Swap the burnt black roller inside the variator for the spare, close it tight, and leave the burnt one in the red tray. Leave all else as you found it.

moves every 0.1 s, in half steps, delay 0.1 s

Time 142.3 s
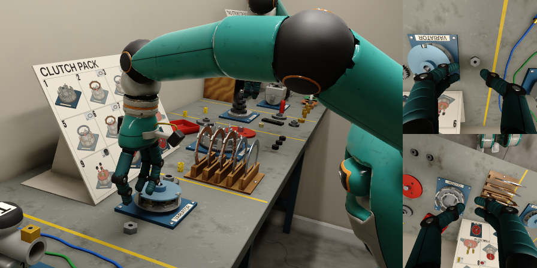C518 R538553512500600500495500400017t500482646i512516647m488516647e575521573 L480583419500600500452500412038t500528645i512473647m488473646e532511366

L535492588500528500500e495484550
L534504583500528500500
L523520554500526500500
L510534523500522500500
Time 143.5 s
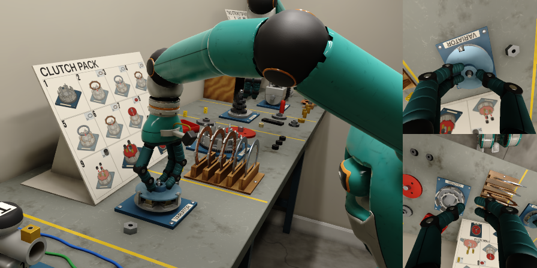C518 R538553512500600500495500400017t500482646i512516647m488516647e575521573 L487590436500600500431500428019t500519643i512482645m488483644e529512376

hold
hold
L501486502t500468482
L502470501
L502454499
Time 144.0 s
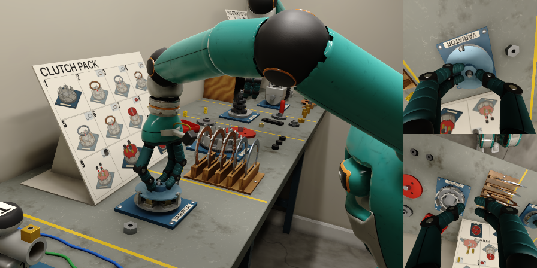C518 R538553512500600500495500400017t500482646i512516647m488516647e575521573 L487589436500600500431500428019t500519643i512483645m488483645e529511376

L501442496
L497422489
L495406480
L491406463
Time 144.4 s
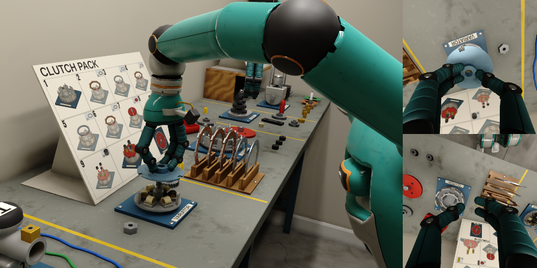C518 R538553512500600500495500400017t500482646i512516647m488516647e575521573 L486574434500600500431500428019t500518643i512482645m488483645e533505374

L486420443
L481446423
L477474407e519496449
L475492398501500498500e516506446
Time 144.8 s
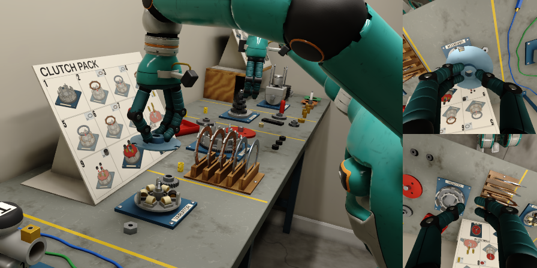C518 R538553512500600500495500400017t500482646i512516647m488516647e575521573 L483560420500600500431500428019t500518643i512482645m488483645e537503365

L475496398e516510448
L473500398500500500500
L473500398
L475500398
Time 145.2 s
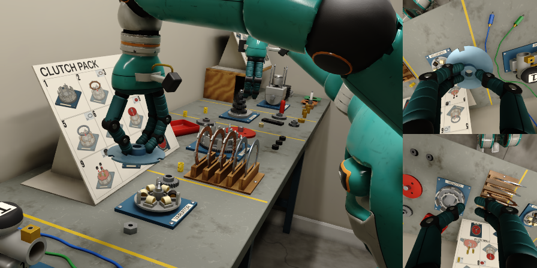C518 R538553512500600500495500400017t500482646i512516647m488516647e575521573 L477559397500600500431501428019t500518643i512482645m488483645e540506354

L475498398
L474500400
L477500407
L481498429
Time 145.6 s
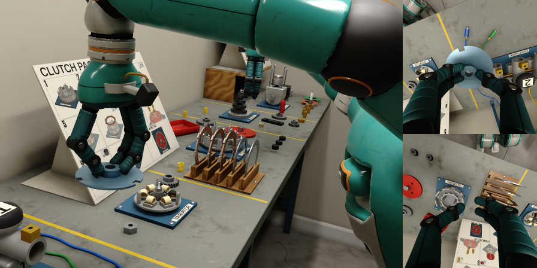C518 R538553512500600500495500400017t500482646i512516647m488516647e575521573 L471559375500600500431501428019t500518643i512482645m488483645e541510348

L489498454
L495498478
hold
Lt500469483i500526488m500525488
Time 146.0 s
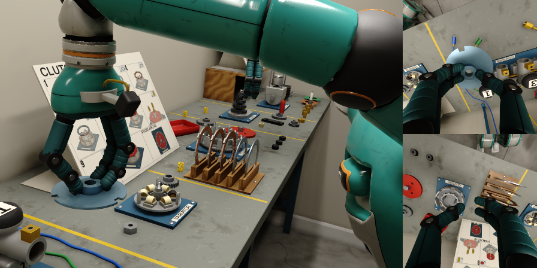C518 R538553512500600500495500400017t500482646i512516647m488516647e575521573 L469559366500600500431500428019t500518643i512482645m488483645e541511347

hold
R499500496500504500500
R491502479500528500500
R482504458500556500500e465484474
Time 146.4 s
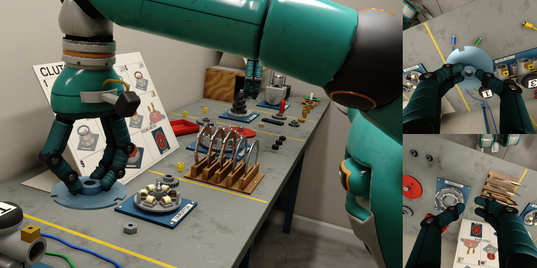C518 R537553510500600500486500401017t500482646i512516647m488516647e573521572 L469559366500600500431500428019t500518643i512482645m488483645e541511347

R472506433500570500500
R465506412500574500500
R463508405500578500500
R461508403500584500500
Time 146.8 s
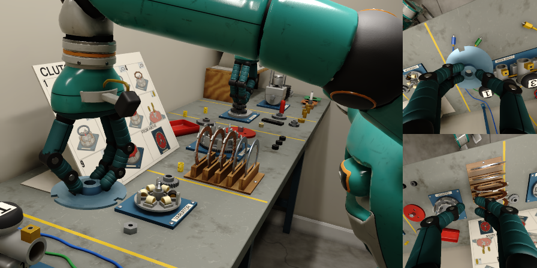C518 R530555493500600501436501423017t500482646i512516647m488516647e558516560 L468559366500600500431500428019t500518643i512482645m488483645e541511347

R461508403499590502500e442474423
R461508405499594502500e452470421
R463508405498596501500e459472419
R463508405498598501500 L500500500
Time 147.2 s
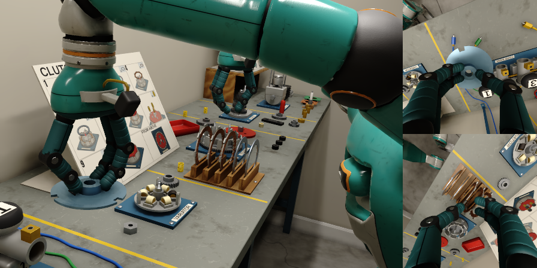C518 R521556472501600500402501482017t500482646i512516647m488516647e546510542 L468559366500600500431500428019t500518643i512482645m488483645e541511347

R461506405499600502500
R461506405499600502500
R463508404499598502500e480480404
R463508405499594502500e486482401
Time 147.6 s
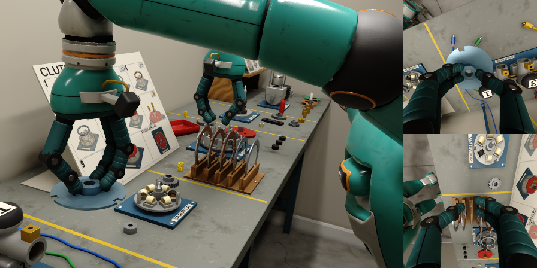C518 R513558451500600500416500554017t500482646i512516647m488516647e540506521 L468559366500600500431500428019t500518643i512482645m488483645e541511347

R463506405499590502500e491490399
R462508407498586501500e493500399
R463508412498580501500e499504401
R467506419500576500500
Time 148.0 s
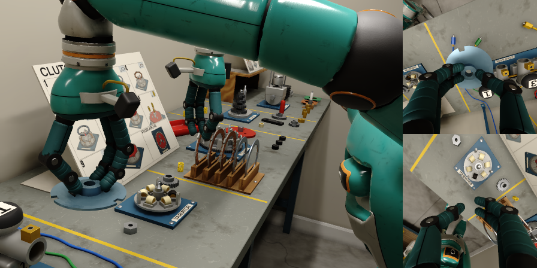C518 R505560430500600500466500594017t500482646i512516647m488516647e538506498 L468559366500600500431500428019t500518643i512482645m488483645e541511347

R476504440500572500500
R485502463499566502500
R494500484499540502500
hold
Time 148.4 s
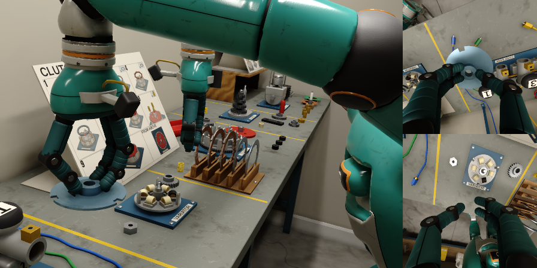C518 R501561421500600500511500599017t500482646i512516647m488516647e539508485 L468559366500600500431500428019t500518643i512482645m488483645e541511347

hold
hold
B499502495
B497507482
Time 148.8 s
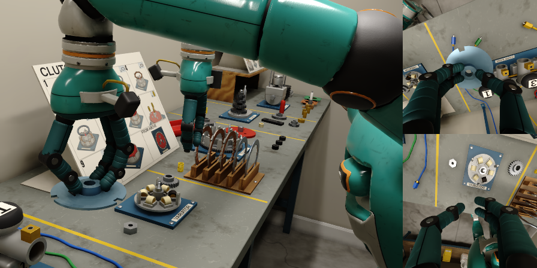C518 R501561421500600500512500599017t500482646i512516647m488516647e539508486 L468559367500600500430500428019t500518643i512482645m488483645e540511348

B494513464
Lt500470484 B491519450
B490522442
B490522441
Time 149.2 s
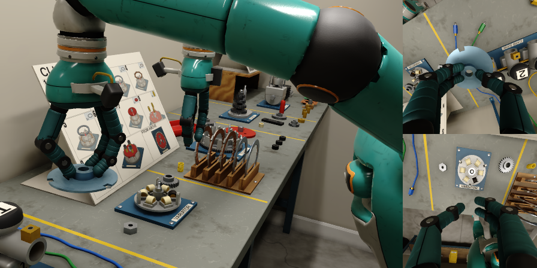C518 R502561431500600500525500597017t500482646i512516647m488516647e549508490 L462559382500600500421500439019t500518643i512482645m488483645e531511353

B492519448
B494514461
B497508480
hold
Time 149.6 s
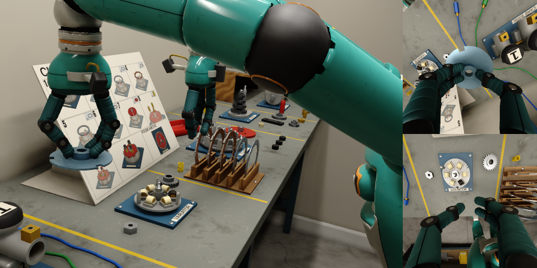C518 R504561440500600500537500593017t500482646i512516647m488516647e557508493 L458559396500600500414500449019t500518643i512482645m488483645e522511359

hold
hold
hold
hold
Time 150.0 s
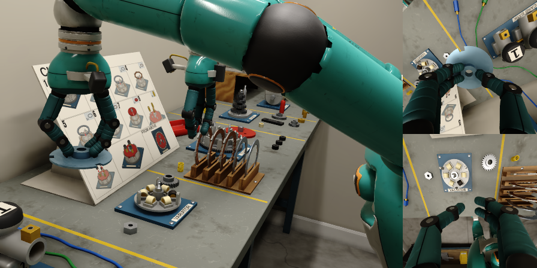C518 R503561440500600500536500593017t500482646i512516647m488516647e557508492 L458559396500600500414500448019t500518643i512482645m488483645e523511359

R497500497
R481504485
R468514471
R472544472500498500500
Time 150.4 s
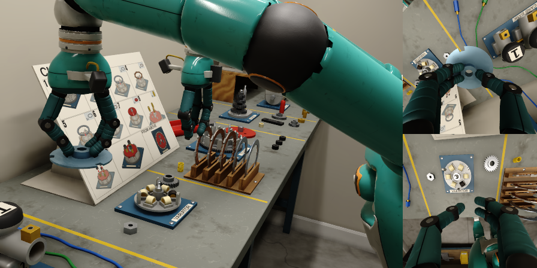C518 R500562437500600500536500593017t500482646i512516647m488516647e555511486 L458559396500600500414500448019t500518643i512482645m488483645e523511359

R480572480
R486584490
R493582494e487532503
R497568497499498502500
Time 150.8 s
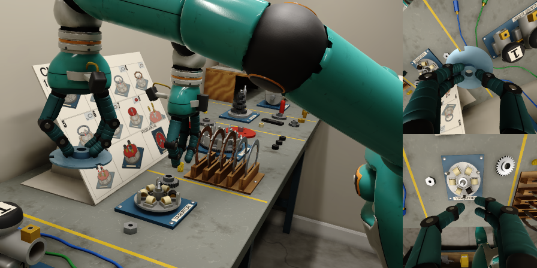C518 R497579434501600500536500593017t500482646i512516647m488516647e552520484 L458559396500600500414500448019t500518643i512482645m488483645e523511359

R499546498
R498524499
hold
hold
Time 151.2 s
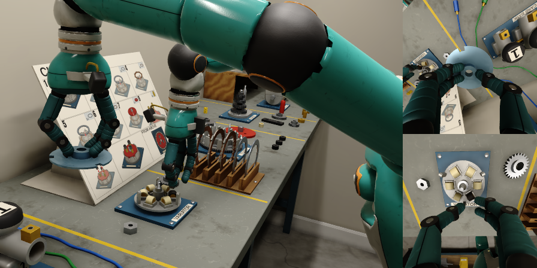C518 R496585433500600500535500594017t500482646i512516647m488516647e551522485 L458559396500600500414500448019t500518643i512482645m488483645e523511359

hold
R500512500
R500526500
R500528500
R500520500
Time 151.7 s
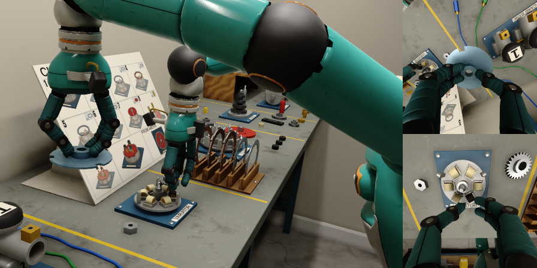C518 R496589433500600500535500594017t500482646i512516647m488516647e550524485 L458559396500600500414500448019t500518643i512482645m488483645e523511359

R502518501
R502516501t500504500i500496500m500496500
R500512500t500501499i500498499m500498499
Rt500505498i500495498m500495498
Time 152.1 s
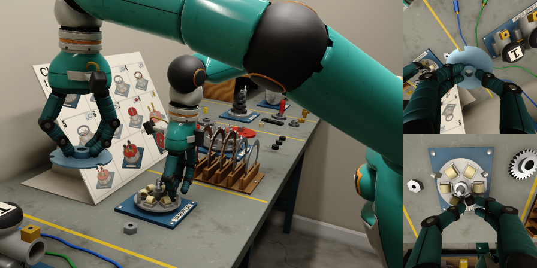C518 R496592433500600500535500594015t500484645i512516647m488516647e550526486 L458559396500600500414500448019t500518643i512482645m488483645e523511359

Rt500507498i500493498m500493498
Rt500506499i500494499m500495499
Rt500501500i500496499m500499500
Rt500499500m500502501 Lt500470485m500526487
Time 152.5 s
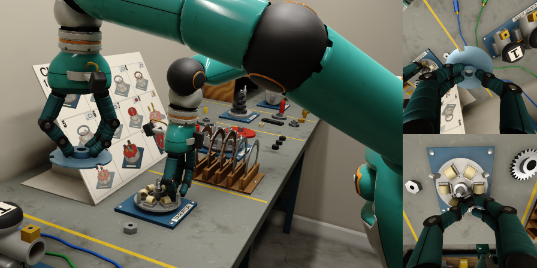C518 R496593433500600500535500594005t500489644i512514647m488509645e550526486 L458559396500600500414500448019t500518643i512482645m488483645e523511359

hold
R500500500t500501500m500501501
R500498500
R500486500
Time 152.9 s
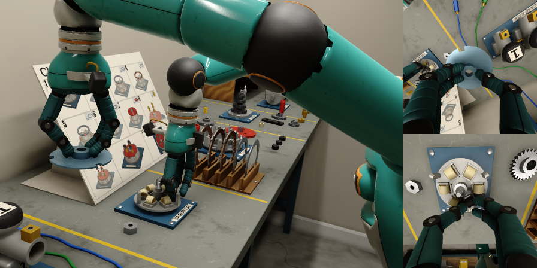C518 R496593433500600500535500594008t500487644i512514647m488511646e550526486 L458559396500600500414500448019t500519644i512482645m488483645e523511359

R500470500
R501450504t500502499
R503430511e509462498
R502410515e515452498
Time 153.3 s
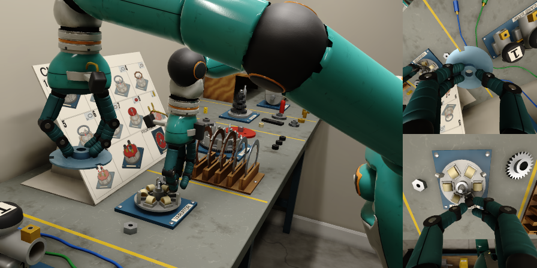C518 R496584434500600500535500594008t500488645i512514646m488511646e552521486 L458559396500600500414500448019t500519644i512482645m488483645e523511359

R505402520
R510408540502500501500
R513422561
R518450583
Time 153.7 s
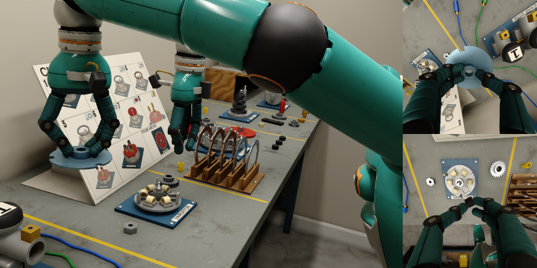C518 R498564441499600501535500594007t500488644i512514646m488511646e555510492 L458559396500600500414500448019t500519644i512482645m488483645e523511359

R520474596e524468591
R523492603502500501500
R523498603501500502500
R522502605
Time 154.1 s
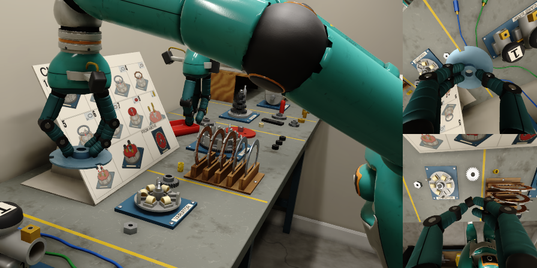C518 R502559462498600501535499594007t500488644i512514646m488511646e562505513 L458559396500600500414500448019t500519644i512482645m488483645e523511359

R522502605
R522500605502500501500e541498579
R522500605e547496572
R523500603502500501500e548500568
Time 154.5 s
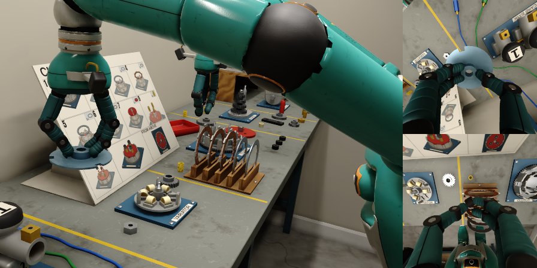C518 R507559485497600502535500594007t500488644i512514646m488511646e571505531 L458559396500600500414500448019t500519644i512482645m488483645e523511359

R525500604502500501500
R524500606501500502500
R522500605
R520500605502500501500
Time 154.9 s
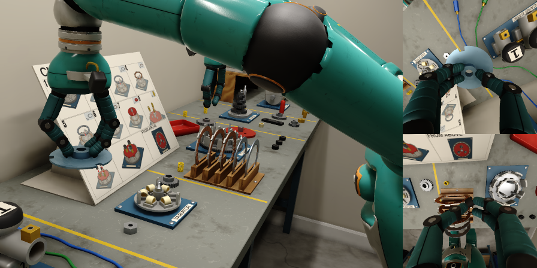C518 R512559509495600502535500594007t500488644i512514646m488511646e582507546 L458559396500600500414500448019t500519644i512482645m488483645e523511359

R516500603502500501500e543510540
R506500603501500502500e535510532
R496500604e523510523
R479500604502500501500
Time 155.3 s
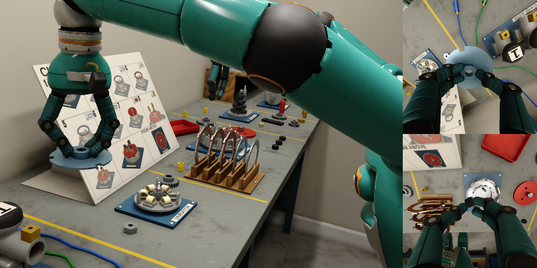C518 R514559532494600503535499594007t500488644i512514646m488511646e590510553 L458559396500600500414500448019t500519644i512482645m488483645e523511359

R462500598504500501500
R444504587t500503499m500499499
R434508580501500502500i500496499m500498499
R436530570501500502500t500504499i500495499
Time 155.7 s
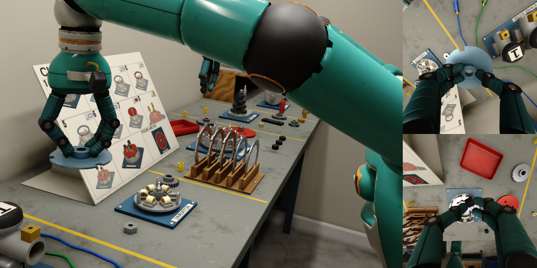C518 R505559552493600504535499594007t500488644i512514646m488510646e581515549 L458559396500600500414500448019t500519644i512482645m488483645e523511359

R443554560t500505498m500498499
R460578541503500503500t500505498i500493498m500498499
R476592523t500506497m500497499
R486582513t500505498i500492497e498534508
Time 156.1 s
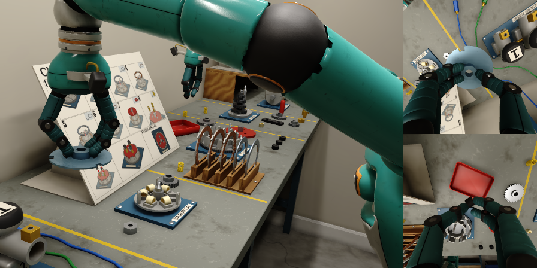C518 R494573564492600504535498594005t500489644i512514647m488508645e571525546 L458559396500600500414500448019t500519644i512482645m488483645e523511359

R492562506501500502500e502522509
R498532501e502508507
R499510502t500505498
hold
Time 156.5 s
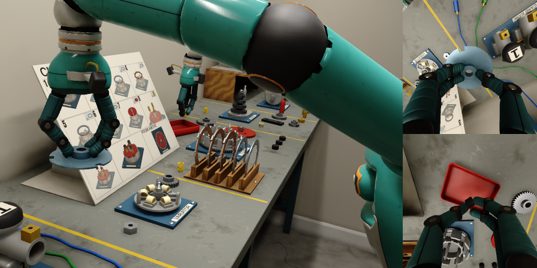C518 R493584565491600505535498594004t500489644i512514647m488506644e571528547 L458559396500600500414500448019t500519644i512482645m488483645e523511359

hold
R499524496
R500546494
R499546496
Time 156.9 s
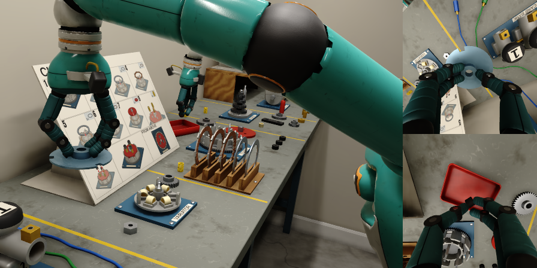C518 R492586565491599505535498594004t500489644i512514647m488506644e571529547 L458559396500600500414500448019t500519644i512482645m488483645e523511359

R499536498499500502500
R500530500
R502528501t500504499i500494498
R500516500t500501499i500498499
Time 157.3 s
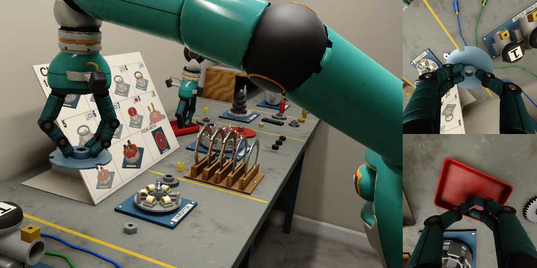C518 R492596564490599505535499594004t500489644i512514647m488506644e572533549 L458559396500600500414500448019t500519644i512482645m488483645e523511359

R500506500t500499500i500501500m500501500
Rt500498500i500502500m500502500
Rt500497500i500503500m500504500
Rt500496500i500504500m500505500
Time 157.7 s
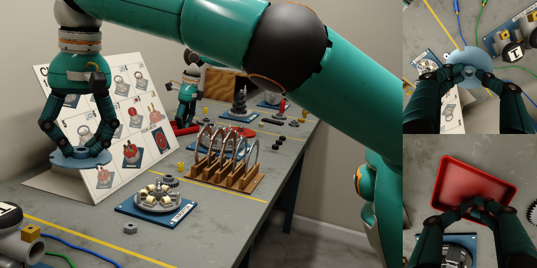C518 R492597564490599505535499594007t500488644i512516647m488507644e572534549 L458559396500600500414500448019t500519644i512482645m488483645e523511359

Ri500503500m500505501
Rt500497501i500501500m500506502
Rt500497501m500506502
Rt500497501
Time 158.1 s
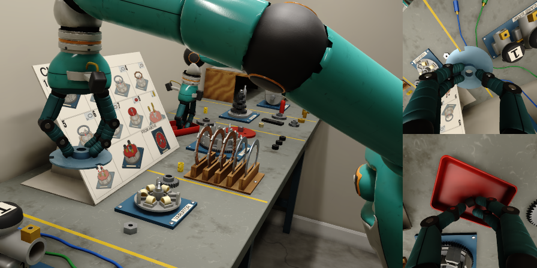C518 R492597564490599505535499594015t500484645i512518647m488514645e572534549 L458559396500600500414500448019t500519644i512482645m488483645e523511359

Rm500503501
hold
hold
R503470503501500498500t500494500i500505499m500506500
R507438504499500498500
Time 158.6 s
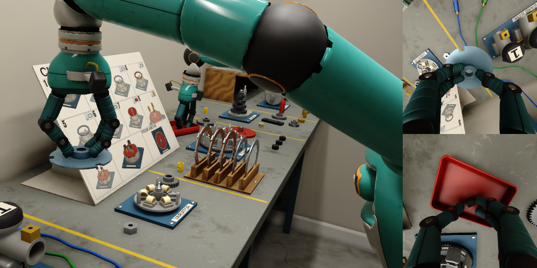C518 R492597564491599505535499594020t500481645i512518647m488517646e572533549 L458559396500600500414500448019t500519644i512482645m488483645e523511359

R511414507499498498500i500504500
R513402507499498498500
R518398511497500497500e497454481
R523402514497500495500
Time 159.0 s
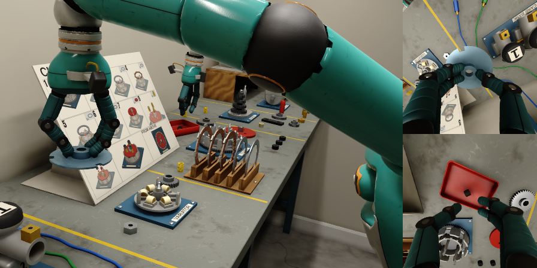C518 R495577566492600504534499594030t500476645i512523647m488523646e572524546 L458559396500600500414500448019t500519644i512482645m488483645e523511359

R541414525497498495500
R563436537
R580462550497500495500
R587484554497500495500
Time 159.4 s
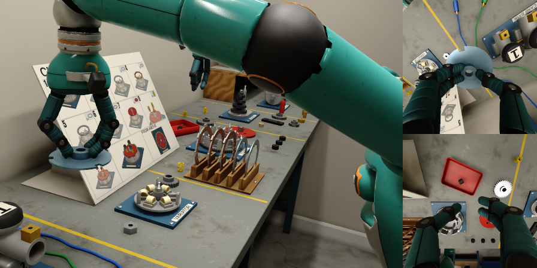C518 R506560572495600502533500594030t500476645i512523647m488523646e580518551 L458559396500600500414500448019t500519644i512482645m488483645e523511359

R589496554497498495500
R589500554497498495500
R589500554497498495500
R589500556497498495500e569500528
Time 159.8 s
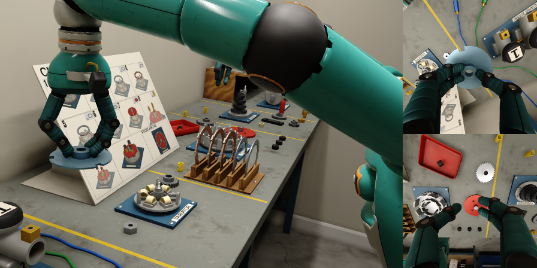C518 R525559585498600500532501595030t500476645i512523647m488523646e597518561 L458559396500600500414500448019t500519644i512482645m488483645e523511359

R591500557497500495500e564500525
R589502554497500495500e562506522
R589510554497498495500e561510520
R584522551497498495500
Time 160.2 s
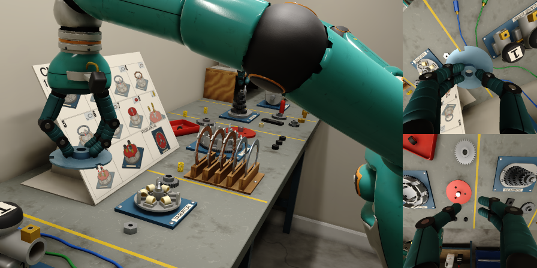C518 R545559597501600498531502595030t500476645i512523647m488523646e611519566 L458559396500600500414500448019t500519644i512482645m488483645e523511359

R571548543
R555574535499500496500
R535590524497498495500
R520594511
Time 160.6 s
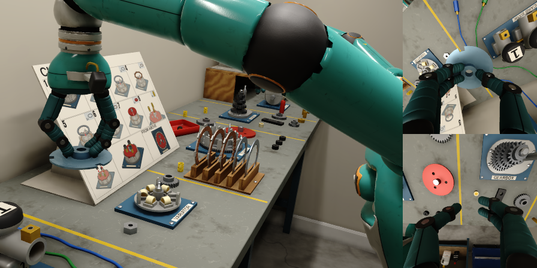C518 R559572606505600496531502595030t500476645i512523647m488523646e621524569 L458559396500600500414500448019t500519644i512482645m488483645e523511359

R513582507499500498500
R509558504499500498500
R503530503
hold
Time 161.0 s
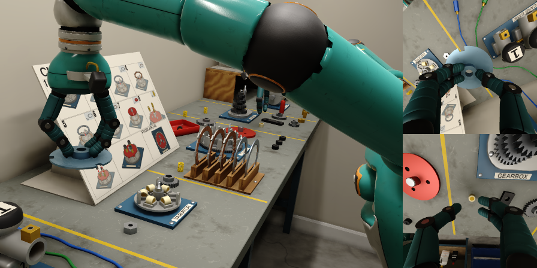C518 R562588607507600495530503595030t500476645i512523647m488523646e622527570 L458559396500600500414500448019t500519644i512482645m488483645e523511359

hold
hold
hold
R502522499t500502500i500498500m500498500
R504542499t500506499i500495499m500495499
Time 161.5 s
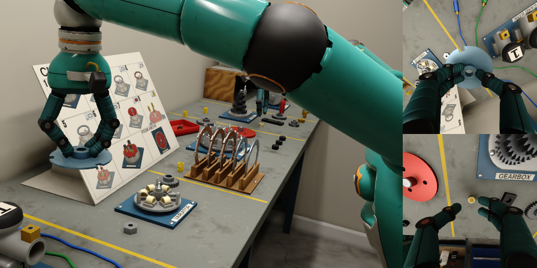C518 R562588607506600495530503595030t500476645i512523647m488523646e622528571 L458559396500600500414500448019t500519644i512482645m488483645e523511359

R504542501t500502500i500498500m500498500
R501532502t500508498i500493498m500494499
R500526500t500499501i500501501m500501501
R500522500t500502501i500497501m500498501
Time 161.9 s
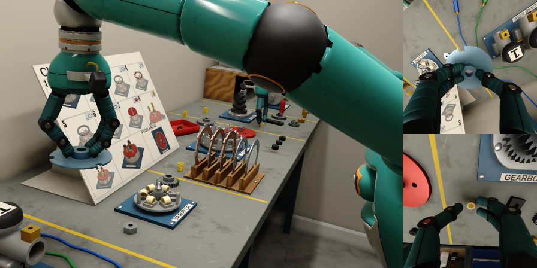C518 R562597607507600495530503595020t500481644i512518646m488518646e622529571 L458559396500600500414500448019t500519644i512482645m488483645e523511359

R500514500t500502501i500497501m500497501
Rt500502500i500498500m500498500
Rt500509497i500492498m500492498
Rt500520491i500483494m500484494
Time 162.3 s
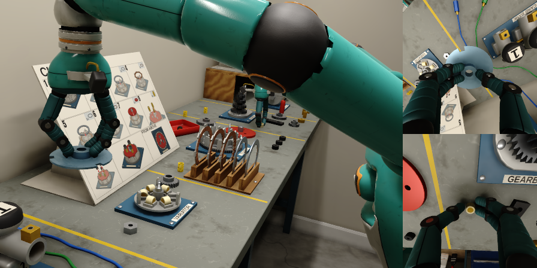C518 R563599608506600495530503595017t500483645i512518647m488517647e622530571 L458559396500600500414500448019t500519644i512482645m488483645e523511359

Rt500527485i500476490m500478490
Rt500518491i500487494m500482492
Rt500511496i500497500m500483494
Rt500506498i500504502m500485494
